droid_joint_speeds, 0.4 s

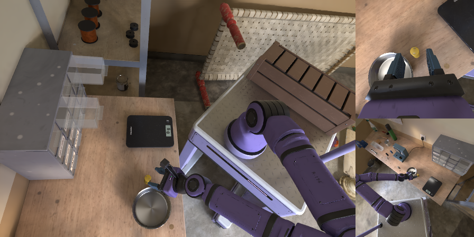R joints -49 68 -62 143 161 16 106, 630 -241 97, 23 -73 -64, -95 -31 0, 51. Camera 830 -149 896, -49 -22 -84, -64 75 18

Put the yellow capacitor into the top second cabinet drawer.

[0.13, 0.23, 0.00, -0.11, -0.25, 0.14, 0.33, 0.58]
